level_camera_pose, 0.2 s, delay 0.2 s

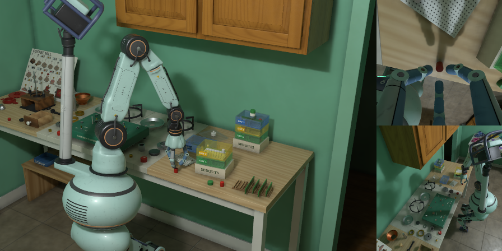R -56 1066 1968, 0 100 -1, 69 -1 -72, 30, tips 0 -23 146, 20 11 147, -20 11 146. Base. Camera 1116, 0 41 91, 100 0 0
R486767742500600499569499428030t500500500i500500500m500500500 B500500500

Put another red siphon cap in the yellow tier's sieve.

R486771742501600500570500429028t500502500i498498500m502499500
